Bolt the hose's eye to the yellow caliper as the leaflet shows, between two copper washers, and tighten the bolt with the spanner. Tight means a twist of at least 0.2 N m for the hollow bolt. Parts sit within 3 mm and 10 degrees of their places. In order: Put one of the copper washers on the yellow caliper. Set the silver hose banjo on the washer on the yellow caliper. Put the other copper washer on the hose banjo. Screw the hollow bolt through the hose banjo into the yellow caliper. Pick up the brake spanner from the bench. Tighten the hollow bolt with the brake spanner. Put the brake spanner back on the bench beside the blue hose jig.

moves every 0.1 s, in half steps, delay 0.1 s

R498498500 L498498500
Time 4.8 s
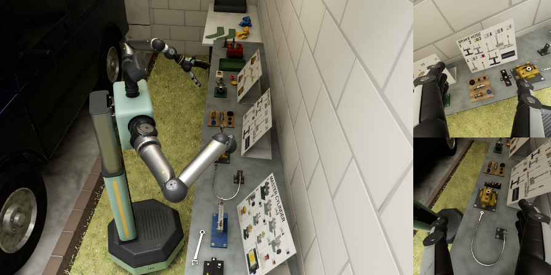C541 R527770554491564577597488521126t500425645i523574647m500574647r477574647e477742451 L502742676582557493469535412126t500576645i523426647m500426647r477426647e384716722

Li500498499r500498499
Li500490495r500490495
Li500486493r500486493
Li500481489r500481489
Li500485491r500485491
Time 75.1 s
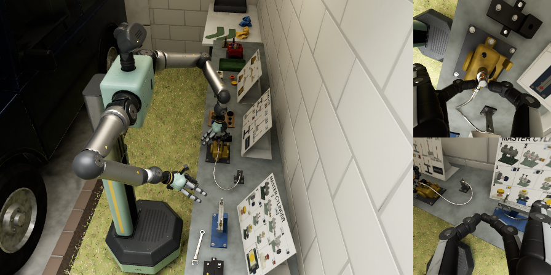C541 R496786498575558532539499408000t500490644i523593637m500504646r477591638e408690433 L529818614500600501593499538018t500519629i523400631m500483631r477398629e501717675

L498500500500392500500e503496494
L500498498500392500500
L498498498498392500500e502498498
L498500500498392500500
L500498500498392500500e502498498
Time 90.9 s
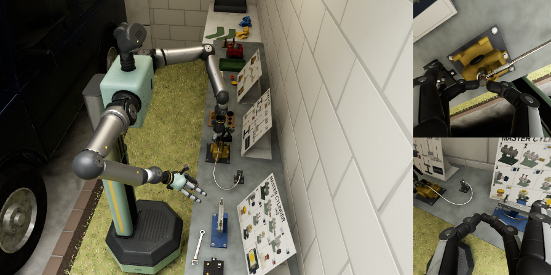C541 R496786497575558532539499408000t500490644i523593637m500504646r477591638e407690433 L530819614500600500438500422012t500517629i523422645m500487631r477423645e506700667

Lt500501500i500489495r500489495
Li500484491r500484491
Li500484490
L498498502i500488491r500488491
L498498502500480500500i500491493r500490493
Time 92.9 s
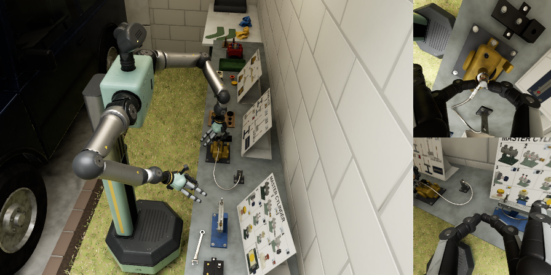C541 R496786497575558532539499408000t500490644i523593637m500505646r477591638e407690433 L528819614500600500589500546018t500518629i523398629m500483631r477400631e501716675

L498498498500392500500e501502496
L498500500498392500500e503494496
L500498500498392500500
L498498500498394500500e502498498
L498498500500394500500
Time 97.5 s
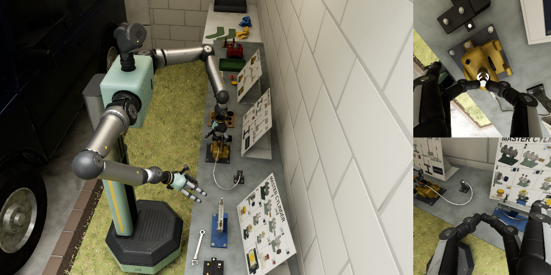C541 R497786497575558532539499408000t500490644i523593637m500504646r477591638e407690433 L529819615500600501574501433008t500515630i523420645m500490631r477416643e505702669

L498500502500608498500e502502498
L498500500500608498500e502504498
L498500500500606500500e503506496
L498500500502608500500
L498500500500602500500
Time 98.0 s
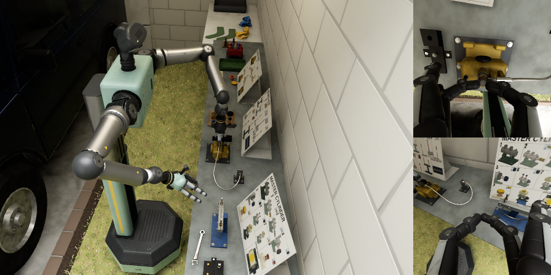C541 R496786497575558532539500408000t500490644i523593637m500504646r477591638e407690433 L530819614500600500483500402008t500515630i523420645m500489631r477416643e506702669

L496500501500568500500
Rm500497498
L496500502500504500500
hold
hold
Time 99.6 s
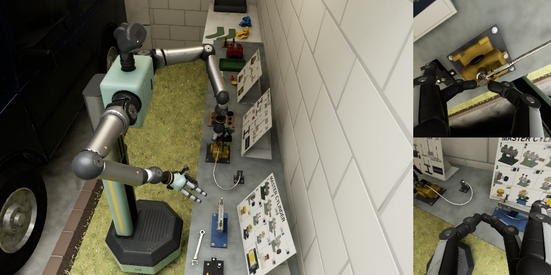C541 R496786497575558532539499408000t500490644i523593637m500505646r477591638e407690433 L530819614500600501438500422017t500518629i523412640m500483631r477409639e506699666

Lr500493494
L498498502500496498500i500493494r500491493
L498498502500460498500i500495496
Rm500496499 L499500504498418500500
L497500504498398500500
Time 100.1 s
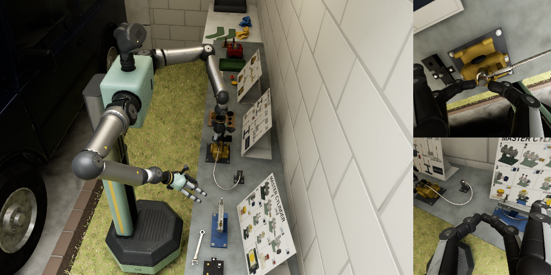C541 R496786497575558532539499408000t500490644i523593637m500505646r477591638e407690433 L530819614500600501455501411018t500519629i523398630m500483631r477398630e506700667

L497498504500394500500
L497498504500392500500
L498500502498392500500e495520509
L496500502498392500500
L496500502500394500500
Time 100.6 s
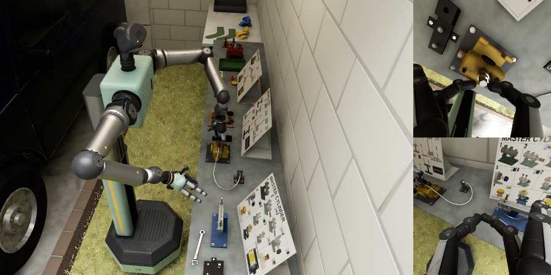C541 R496786498575558532539499408000t500490644i523593637m500505646r477591638e407690433 L529819615500600500551500414018t500519629i523398630m500483631r477398630e504707671

L496500502500394500500
L496498502500394500500
L494498501500392500500
L496498499498392500500e495520505
L496498501498394500500
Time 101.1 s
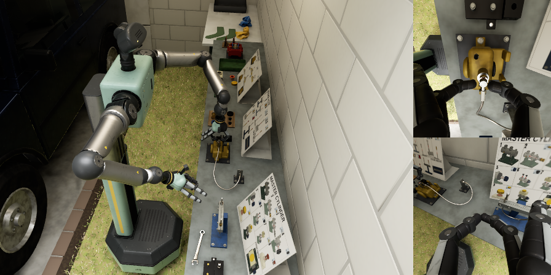C541 R496786498575558532539499408000t500490644i523593637m500505646r477591638e407690433 L529819615500600501600500498018t500519629i523398630m500483631r477398630e502714674

L496500501500394500500
L496500501500392500500
L498500500500392500500e496516501
L498498500498392500500e502498498
L498498498498390500500e503496496
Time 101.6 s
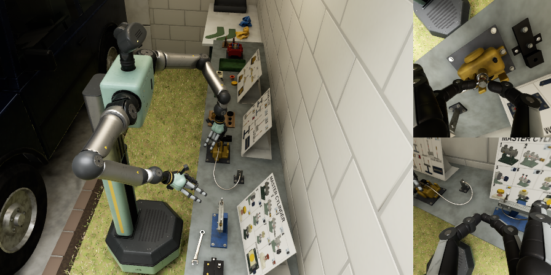C541 R496786497575558532539499408000t500490644i523593637m500505646r477591638e407690433 L528819614500600501556500583018t500519629i523398630m500483631r477398630e500719675

L500498498500392500500
L500500500500392500500e503498494
L500500500498392500500
L500498500498392500500e502498498
L498500502500394500500e503496496
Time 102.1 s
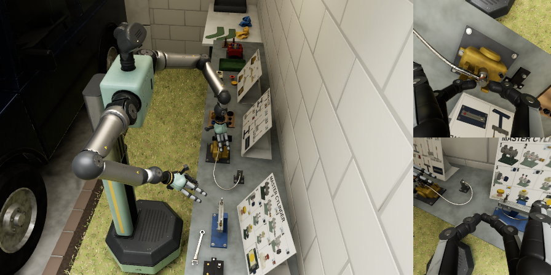C541 R497786497575558532539499408000t500490644i523593637m500505646r477591638e407690433 L529819613500600500459500591018t500519629i523398630m500483631r477398630e501719674

L502496502500394500500
L500498502498392500500e502498498
L498500502498398500500
L500498502500434500500e501500496
L498500502500474500500
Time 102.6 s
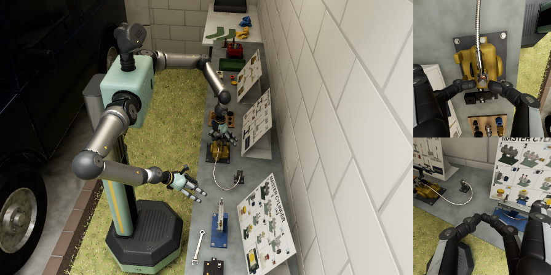C541 R496786497575558532539499408000t500490644i523593637m500505646r477591638e407690433 L529819613500600500402500520018t500519629i523398630m500483631r477398630e501719674

hold
hold
Lt500498500m500502500
Lt500495500m500505500
L498498502m500506500
Lt500495499m500506499
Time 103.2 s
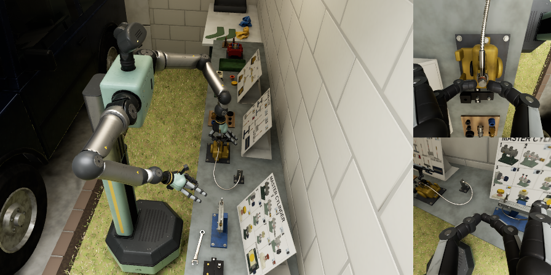C541 R496786497575558532539499408000t500490644i523593637m500505646r477591638e407690433 L529819613500600501401500515015t500517629i523398630m500485631r477398630e501719674

Lm500506499
Lt500501499m500501499
Lt500499498i500501501m500504498r500501501
Lt500498498i500504503m500505497r500504503
Lt500497498i500507506m500506497r500507506
Lt500496498i500506505r500506505
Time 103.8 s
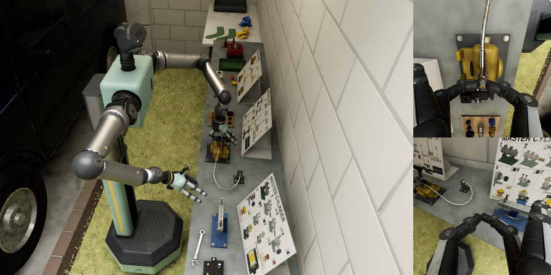C541 R497786497575558532539499408000t500490644i523593637m500505646r477591638e407690433 L530819613500600501401500515008t500515629i523401632m500489631r477400632e501719674

L496498502500506500500i500506505r500506505
L496498502500540500500i500507505m500507497r500506505
L496500501500582500500r500506504
L494500501500602500500e507476495
L494500503500608500500i500504502r500504502
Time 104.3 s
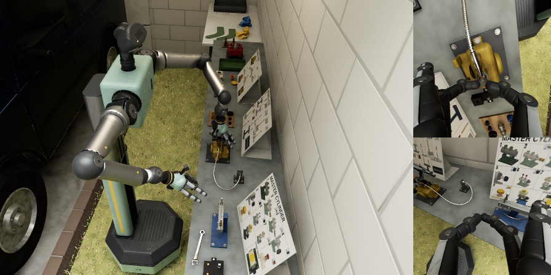C541 R496786497575558532539499408000t500490644i523593637m500505646r477591638e407690433 L529819613500600500415500553008t500515629i523410639m500489631r477410639e501717674

L494500503502608500500i500504503r500505503
L494500503502606500500i500505503r500505503
L494500503500608500500r500505503e505476495
L495500505500610500500i500500499
L495500505500608500500i500501500
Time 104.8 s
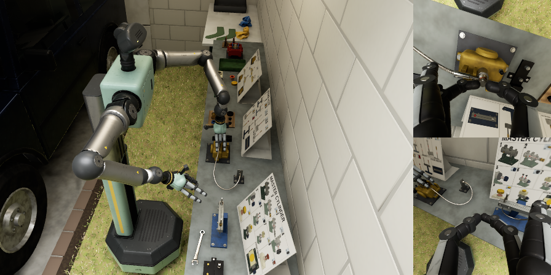C541 R497786497575558532539499408000t500490644i523593637m500505646r477591638e407690433 L529819614500600500499500600008t500515629i523416643m500489631r477416643e503711672

L495500505500606500500i500502501
L497500504500608500500i500505502e507474489
L497500504502608500500
L497500504502608500500
L497500504500608500500i500502501e506476485
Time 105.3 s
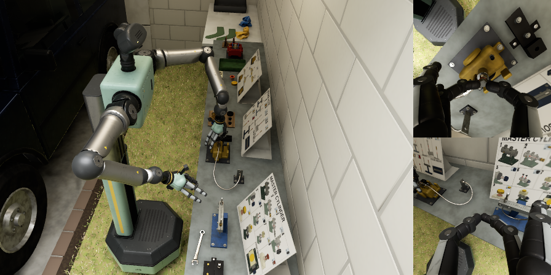C541 R496786497575558532539499408000t500490644i523593637m500505646r477591638e407690433 L529819614500600501584499554008t500515629i523420644m500490631r477418644e505705670

Re504500498 L499500504500606500500e501488496
L499500504500608500500
Re502502500 L501500504500608500500e500504500
L501500504500608500500
L500500502500606498500e500506500
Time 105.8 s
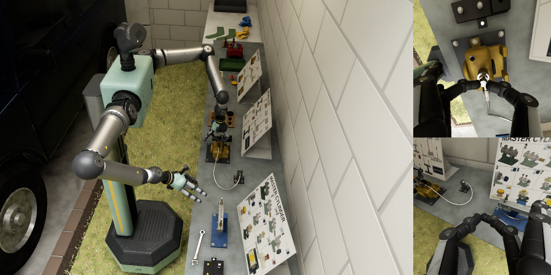C541 R496786497575558532539499408000t500490644i523593637m500505646r477591638e407690433 L529819615500600500590501457008t500516629i523422645m500490631r477418644e505702669

L500500502500606498500
Re500504500 L500500500500608500500e500506498
L500500500502608500500
L498500500500606498500e502504498
L498500498500608498500e502504498
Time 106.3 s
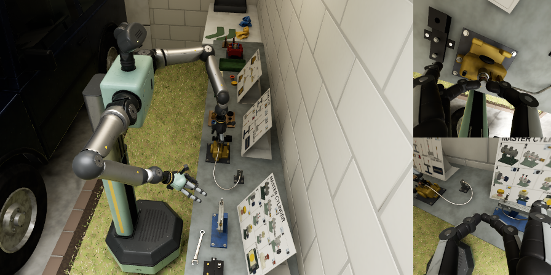C541 R497786498575558532539499408000t500490644i523593637m500505646r477591638e407690433 L530819615500600501513501401008t500515629i523422645m500490631r477418644e506701668

L498500498500608500500e502510498
L496500499500602500500
L496500501500568500500
L496500501500526500500
hold
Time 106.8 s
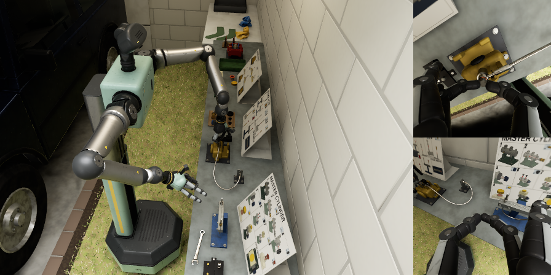C541 R497786497575558532539499408000t500490644i523593637m500505646r477591638e407690433 L530819614500600501437501422008t500515629i523422645m500490631r477418644e506701667

hold
Lt500497498m500505497
Lt500499499m500502499
Lt500501500m500499500
hold
Lt500502500m500499500
Lt500502500m500499500
Lt500503500m500497500
Lt500503500m500495500
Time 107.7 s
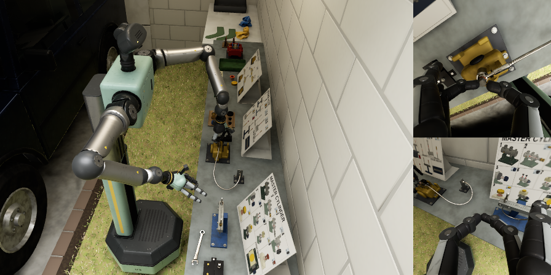C541 R496786497575558532539499408000t500490644i523593637m500505646r477591638e407690433 L530819614500600501437500422011t500517629i523422645m500488631r477418644e506701667

Lt500502500i500496498r500496498
Li500487493r500489493
Li500486492m500499500r500485490
L498498502i500487491r500487490
L498498502500496500500i500488491r500492493
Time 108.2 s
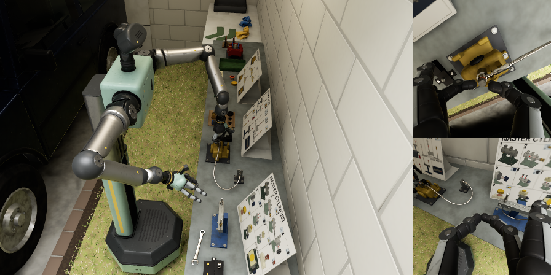C541 R496786497575558532539499408000t500490644i523593637m500505646r477591638e407690433 L530819614500600500437500422018t500519629i523410638m500483631r477405636e506701667

L499498504500462500500t500499500r500496497
L499498504500422500500i500493495
L499498504500402500500
L497500504500400498500r500496496
L497500504498398498500r500496496
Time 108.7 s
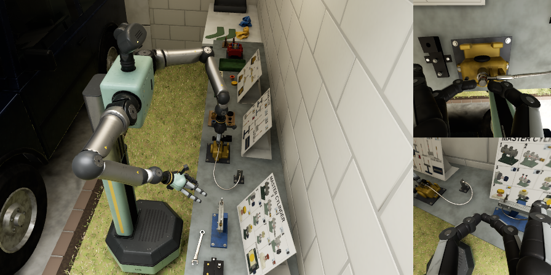C541 R496786497575558532539499408000t500490644i523593637m500505646r477591638e407690433 L530819614500600501490501401017t500518629i523398629m500483631r477401633e505704669

L497500504498400500500
L497498504500398500500
L496498502500396500500
L496498501498398500500
L496500502500400500500
